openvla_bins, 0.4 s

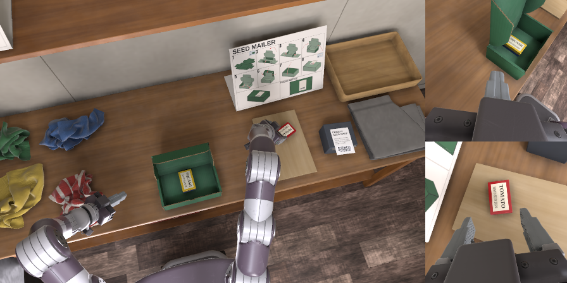R 258 -41 1388, 44 -7 89, 66 70 -27, 75. L -320 194 1204, 56 -28 78, 70 66 -27, 0. Base. Camera 1390, 0 -37 -93

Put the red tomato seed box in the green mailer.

130 126 131 127 130 133 205 128 128 128 128 128 128 0 128 128 128
